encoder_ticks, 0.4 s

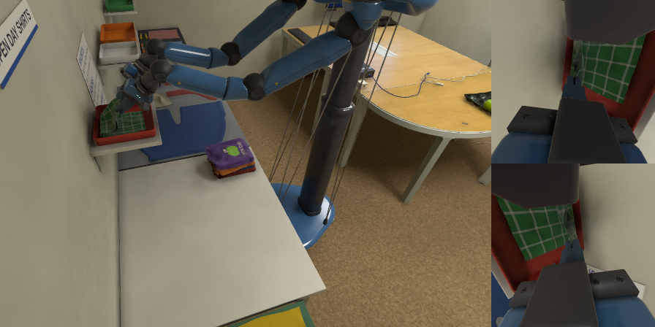R joints -11 52 58 4 -61 -86, 851 -48 455, 73 20 -65, 66 3 75, 2. L joints -11 53 56 6 -60 -88, 853 42 454, 73 -24 -65, -66 4 -75, 2. Torso joints 837. Base. Camera 729 1022 1023, -25 -69 -68, -95 32 3
1919,2641,2707,2091,1355,1066,2,1921,2647,2691,2116,1368,1045,2,837,0,0,2048

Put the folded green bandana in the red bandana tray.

1920,2624,2730,2101,1292,1072,0,1917,2627,2718,2115,1304,1067,0,837,0,0,2048
